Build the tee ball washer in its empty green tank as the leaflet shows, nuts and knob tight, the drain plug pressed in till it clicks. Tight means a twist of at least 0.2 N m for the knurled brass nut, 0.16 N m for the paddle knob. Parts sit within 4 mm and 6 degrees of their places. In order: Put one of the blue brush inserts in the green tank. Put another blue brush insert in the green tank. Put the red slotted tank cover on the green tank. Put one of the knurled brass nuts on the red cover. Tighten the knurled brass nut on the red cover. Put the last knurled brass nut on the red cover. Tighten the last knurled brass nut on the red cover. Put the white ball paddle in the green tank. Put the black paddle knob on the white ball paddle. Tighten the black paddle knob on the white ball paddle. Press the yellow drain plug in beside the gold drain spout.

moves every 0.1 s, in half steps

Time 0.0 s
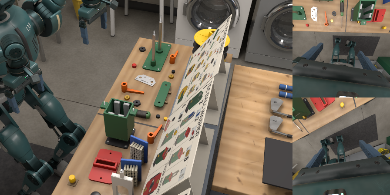C544 R401707452500600500452500412110e335664419 L450690523500600500451500413110e440648597

hold
B503498503
B511491512
B521483523
B531476533
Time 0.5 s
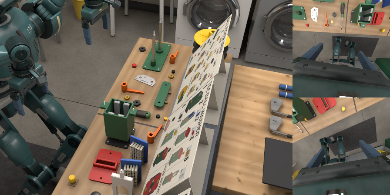C544 R406707449500600500455500411110e341664413 L452689522500600500454500411110e440648595

B537472540
B539471543
B537472541
B531476535
B523482526
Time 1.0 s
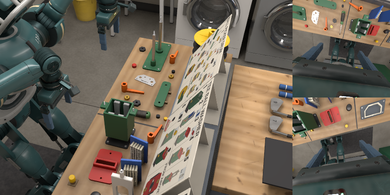C544 R430708436500600500468500405110e370664392 L465690515500600500468500405110e442648586

B513490514
hold
hold
hold
hold
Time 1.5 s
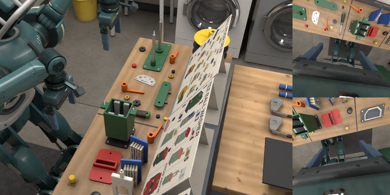C544 R434707435500600500470500405110e375664389 L467690515500600500470500405110e442648585

hold
hold
hold
R527516507500502500460 L504512522
R554532514500506500460 L510526543
R579546522500508500460 L517540564
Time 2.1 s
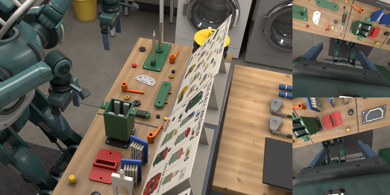C544 R439711436500600500468500405095e380664391 L468692519500600500470500405110e442650589

R590554525500508500460e575498533 L519546576e496534568
R596558526500508500460e581502540 L518548582e490538571
R598558525499510498460e582510544 L516548583e488542570
R599558527499510498467e581518546 L518548582e487546568
R598558525499510498500e580524549 L518548582e486548564
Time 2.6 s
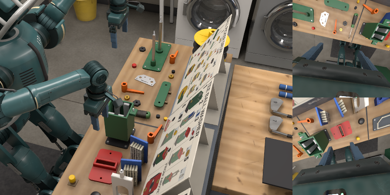C544 R464725443499600500461500408050e401666401 L473704539500600499470500405110e440661607

R596558526501510498500e579530553 L518546580e483550559
R596556526501508498500 L517544576e481550553
R596558526499508498500 L513536563
R589558523499508498500 L511528547
R564556516499506498500 L505516526
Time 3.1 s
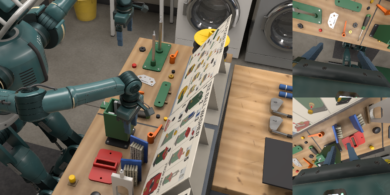C544 R488741449499600500453500412035e421676417 L477715557500600499470500405110e436673620

R535548507
R513532503499502498500
R504514501 L500498500
hold
hold
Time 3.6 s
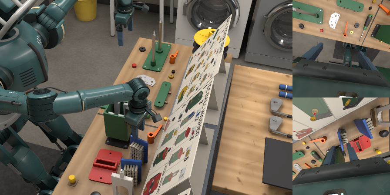C544 R493748450500600500452500412035e425681420 L477715558500600500470500405110e436673620

R500500500
hold
R500504500
R502520499502500499500
R504538499
R503546497
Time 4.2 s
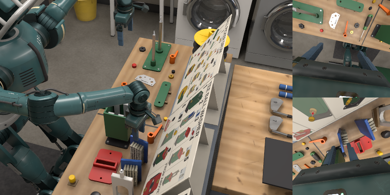C544 R493752450500600500452500412035e425683420 L477715558500600500470500405110e436673620

R502542499
R500526500
hold
hold
R500500500500500500465
hold
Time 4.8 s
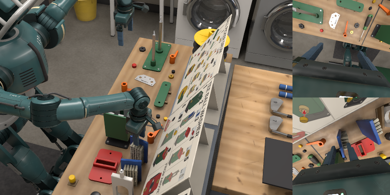C544 R493758450500600500452500412035e426686420 L477715558500600500470500405110e436673620

hold
hold
hold
hold
hold
hold
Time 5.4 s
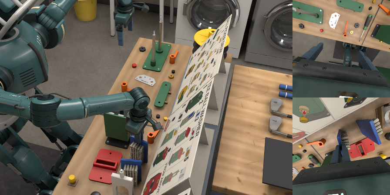C544 R493758450500600500452500412007e426686420 L477715558500600500470500405110e436673620

R501472502500506500500
R499440504500516500500
R496410509500534500500e489448511
R493398514500552500500e488440518
R492392517500564500500e487442520 L500500500
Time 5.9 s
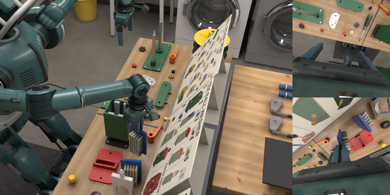C544 R493744451500600500437501422007e424677422 L477715558500600500470500405110e436673620

R492390517501566502500e486446525
R492392517501566502500
R491394521500566500500
R483406538500570500500
R473426559500574500500
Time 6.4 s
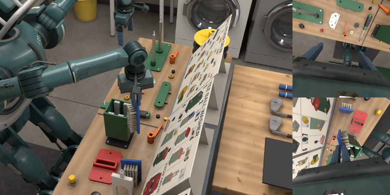C544 R490714458500600501402500479007e421664429 L477715558500600500470500405110e436673620

R465456578499572502500
R461484585501564502500e485462537
R469506569500544500500e488474526
R482516540500528500500
R493516519500514500500
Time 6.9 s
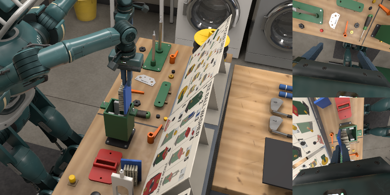C544 R483709475500600500403500525007e418656437 L477715559500600500470500405110e436673620

R496510509500506500500
R497502505500502500500
hold
hold
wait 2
R502502499
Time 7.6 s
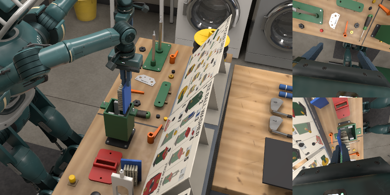C544 R482711477500600500404500529007e418656437 L477715558500600500470500405110e436673620

R502508499
R502510499499500498500
R500512500
R500510500
R500510500
